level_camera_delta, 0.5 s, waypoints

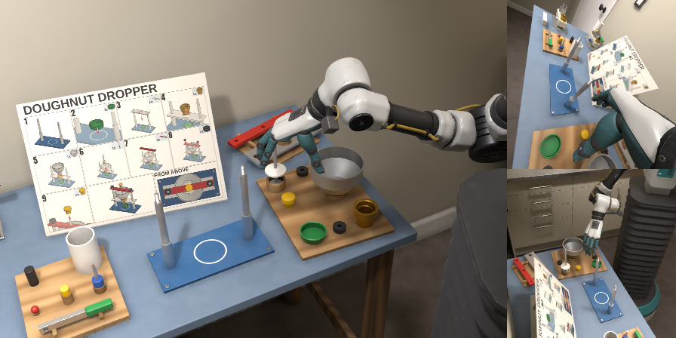R 33 807 999, 0 100 0, -97 0 22, 96, tips 15 -12 123, 21 106 124, 4 106 125, -13 107 122, -28 104 102. Base. Camera 1000, -3 63 78, 100 5 0

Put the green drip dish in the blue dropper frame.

R511531493500501500478t500517502i500488501m500490500r500486500l500489505 B500500500
